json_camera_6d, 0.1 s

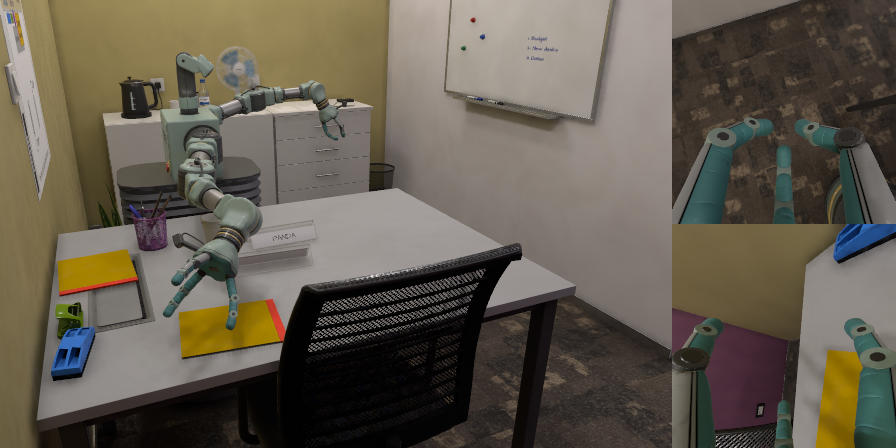R -275 156 1034, -29 72 -63, 14 69 71, 142, tips 0 -81 147, 70 41 147, -70 41 147. L 19 -418 2530, 50 79 35, 51 7 -86, 30, tips 0 23 147, 20 -11 147, -20 -12 147. Base. Camera 625, 0 -93 -36
{"right": {"position": [-0.275, 0.156, 1.034], "rotation": [-0.947, -0.118, 0.299, 0.141, 0.685, 0.715], "gripper": 0.142, "thumb": [0.000, -0.081, 0.147], "index": [0.070, 0.041, 0.147], "middle": [-0.070, 0.041, 0.147]}, "left": {"position": [0.019, -0.418, 2.530], "rotation": [0.706, -0.605, 0.369, 0.506, 0.066, -0.860], "gripper": 0.030, "thumb": [0.000, 0.023, 0.147], "index": [0.020, -0.011, 0.147], "middle": [-0.020, -0.012, 0.147]}, "base": [0.000, 0.000, 0.000]}

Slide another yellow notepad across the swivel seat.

{"right": {"position": [-0.277, 0.179, 1.043], "rotation": [-0.947, -0.120, 0.298, 0.144, 0.672, 0.726], "gripper": 0.142, "thumb": [0.000, -0.080, 0.147], "index": [0.070, 0.040, 0.147], "middle": [-0.070, 0.040, 0.147]}, "left": {"position": [0.019, -0.418, 2.530], "rotation": [0.706, -0.604, 0.370, 0.506, 0.064, -0.860], "gripper": 0.030, "thumb": [0.000, 0.023, 0.147], "index": [0.020, -0.012, 0.147], "middle": [-0.020, -0.011, 0.147]}, "base": [0.000, 0.000, 0.000]}
